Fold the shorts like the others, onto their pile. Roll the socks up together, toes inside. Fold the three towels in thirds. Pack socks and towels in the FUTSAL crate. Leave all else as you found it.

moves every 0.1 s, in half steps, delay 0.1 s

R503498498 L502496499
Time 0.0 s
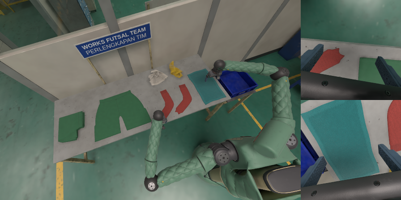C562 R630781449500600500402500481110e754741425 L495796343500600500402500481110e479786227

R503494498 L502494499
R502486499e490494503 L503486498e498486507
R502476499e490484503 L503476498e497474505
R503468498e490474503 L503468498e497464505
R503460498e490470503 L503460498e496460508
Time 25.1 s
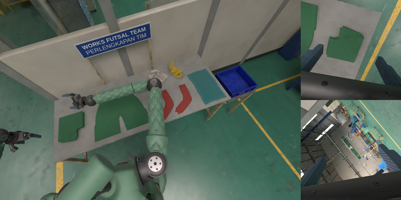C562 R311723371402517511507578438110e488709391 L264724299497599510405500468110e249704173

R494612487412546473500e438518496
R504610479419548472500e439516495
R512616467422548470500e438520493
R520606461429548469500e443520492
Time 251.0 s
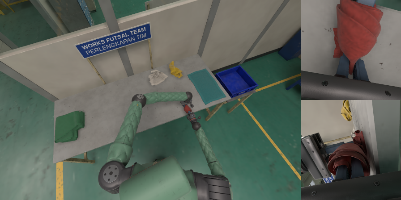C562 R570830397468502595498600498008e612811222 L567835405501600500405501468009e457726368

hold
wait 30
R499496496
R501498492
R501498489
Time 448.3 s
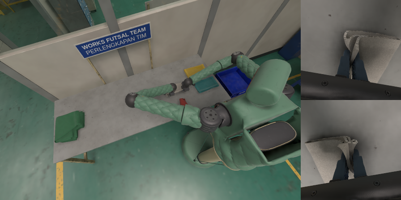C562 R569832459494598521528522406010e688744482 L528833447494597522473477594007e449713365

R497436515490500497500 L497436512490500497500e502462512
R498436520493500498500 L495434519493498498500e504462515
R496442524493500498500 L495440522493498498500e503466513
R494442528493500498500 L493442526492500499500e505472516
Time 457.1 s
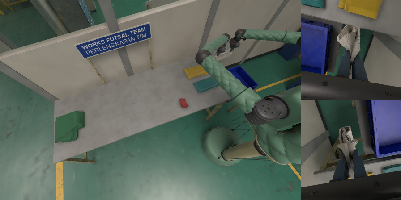C562 R711786553500600500532500405010e818712486 L670786540500600500468500595007e593695444

R567502536e513506494 L567502533e592534539
R564496536 L566496534e591528537
R554500526 L553502524
R538498516 L537496517
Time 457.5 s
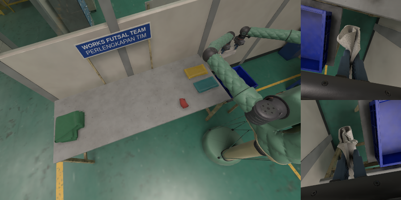C562 R724787561500600500532500405010e824711483 L684787547500600500468500595007e607698450

R519498505 L516498508
hold
hold
hold
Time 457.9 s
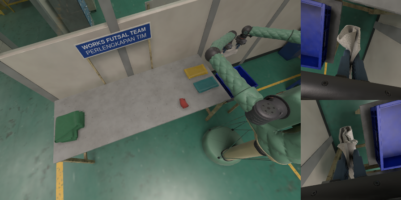C562 R727788562500600500532500405010e825712483 L687788548500600500468500595007e609699450

L499496496
L500496497498500501500
L500496497
R499494496
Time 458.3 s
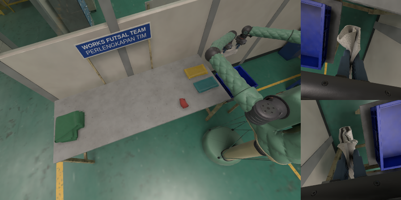C562 R727788562500600500532500405010e826712483 L687788548500600500468500595007e610699451

hold
hold
R498496497
hold
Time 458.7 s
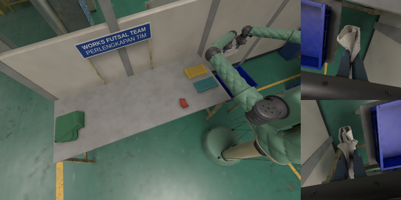C562 R727787562500600500532500405010e826712483 L687788548500600500468500595007e610699451

hold
hold
R503496485 L502496483
R508496471 L506496469
R512498457 L512498454
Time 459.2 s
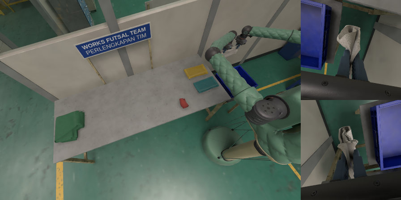C562 R727788560500600500532500405010e828712482 L687788546500600500468500595007e608699450

R516500446 L518500445e498504501
R518504439 L517504441
R519506441e523504487 L517504441499498498500
R518508442497500500500 L518510439
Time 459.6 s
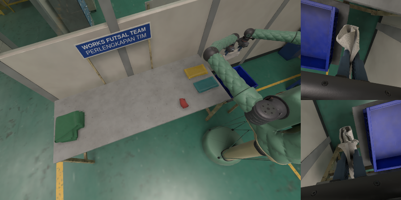C562 R731789549500600501532501405010e836712477 L691789536500600501468499595007e603697448

R518512442 L517512441
R516514443 L517516441e501516502
R518516442 L518516442e502514503
R516518443 L518518445e505518503
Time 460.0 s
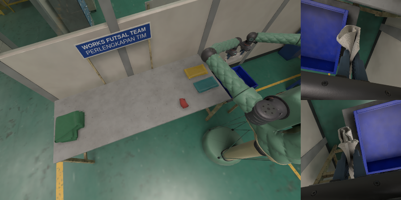C562 R735792538500600500532500405010e843712473 L695792524500600500467500595007e600696447

R518524445 L516524446e508522504
R516528449 L516530449
R514534453 L514534450
R512544460 L510542458
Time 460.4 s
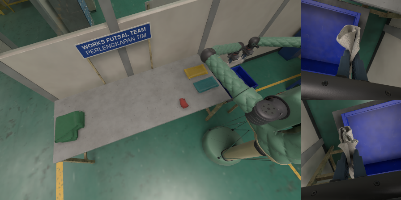C562 R738798527500600500532500405010e848715468 L698798513500600500467500595007e599699447

R508548471 L508548471
R505554481503498500500 L503556482501500502500e522540508
R503556490 L501556492e525536508
R501558494504500502500 L501556494504500502500
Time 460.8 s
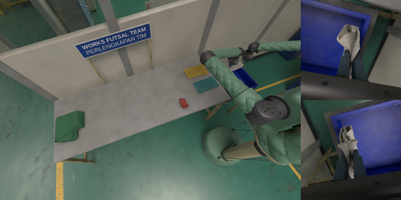C562 R740809522500600501533501406010e849719467 L700809508499600501468499595007e600705447

R499556498506500501500 L500556497506500501500
R497558502506500501500 L496560501504498502500
R493554508507500502500e474528513 L493554508504498502500
R495542509e479520512 L495542509504500502500
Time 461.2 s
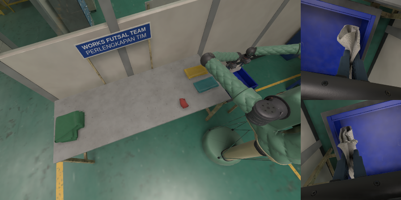C562 R740822522499600504533504406010e847724468 L700822509498600504467496594007e603712447

R496528508 L495528507
R498514504503500500500 L495514504503500500500
hold
hold
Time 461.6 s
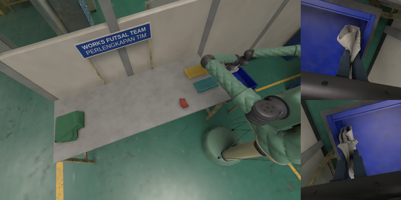C562 R739829524498600506533506406010e846726468 L699828511498600506468494594007e604715448

hold
hold
hold
hold
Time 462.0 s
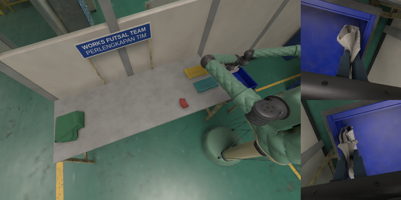C562 R739828524498600506533507406010e846726468 L699828510498600506467494594007e604715448

R499496498 L499496496
hold
hold
R498496497
hold
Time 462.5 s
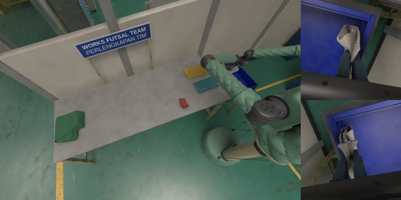C562 R739828524498600506533507406010e846726468 L699828510498600506467493594007e604715448

hold
hold
R500504497501500502500 L499506496503500500500e512512503
R502514493504500502500 L501516494506500501500e517512505
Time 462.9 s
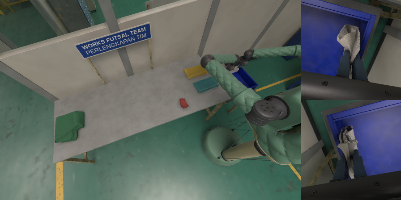C562 R739829524498600506533507406010e846726468 L699829510498600507468493594007e604715448

R504524486507500502500 L504524489507500502500
R507528479510502503500 L506528482510500503500
R509524470511502504500 L508524471511500504500
R510518464511500504500 L508518465511500504500
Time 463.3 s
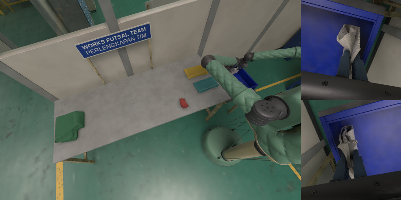C562 R740835521496599512531513406010e848729465 L701835507496599513468487594007e605717448

R513516462511500504500 L510516461511500504500
R511518463510500503500 L510518461511500504500
R510520464510500503500 L510520464510500503500
R511522466508500504500 L509522467508500504500e518518503
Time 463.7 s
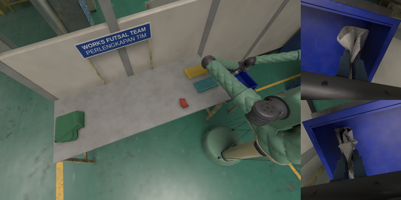C562 R743839513493598519531521407010e853731461 L703839499494598520469479593007e606719448

R511524466508500504500 L509526467508500504500e521520504
R509526467507500502500 L511526466508500504500e520524502
R509528470507500502500 L509528467507498502500e518530501
R508530471507500502500 L508528471507500502500e518530501
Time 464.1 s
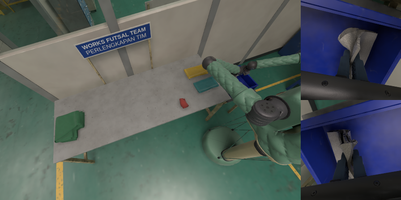C562 R745845507491597524531526408010e856733458 L705845493491596525469474591007e609722448

R509532473507500502500 L507532474507500502500e518530501
R507532477506500501500 L506534475506500501500e517532499
R507534479506500501500 L505536478504500502500
R503534482 L503534482504500502500
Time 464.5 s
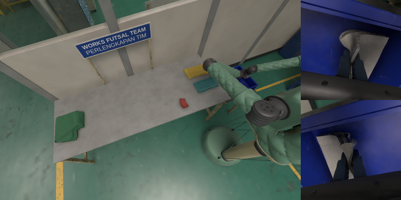C562 R747853502490595528531530410010e857737455 L707853488490595528469470590007e611727448

R503530485503500500500 L504530486
R503522490e489510506 L501522489
R501510494 L499508496
hold
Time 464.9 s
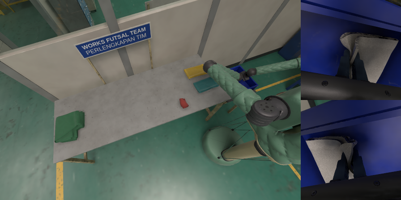C562 R747858500490595529531531410010e856739455 L707858486490595529469469590007e613731447

L499500498
hold
R500498497500500500540 L500500497500500500540
R501494494 L501498494500500500540
R504490492 L501496492500500500540
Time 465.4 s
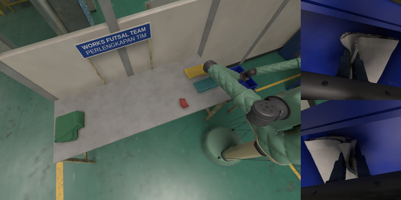C562 R748858500490595529531531410040e856739455 L708858486490595529469469590024e613732447

R506486485 L503490485500500500526
R508486478 L505486478
R507484474 L507484474
R504482473 L507482474e504498502
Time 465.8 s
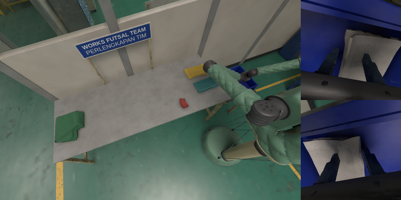C562 R749856496490595529531531410050e859737453 L709856482490595529470469590050e613731447

R507476474 L507476474499500498500e502492503
R507468477497500500500 L507468477496500498500e501484504
R503454485493500498500 L502452486493500498500e493474503
R497438493492500496500 L499438493492500496500e484464502
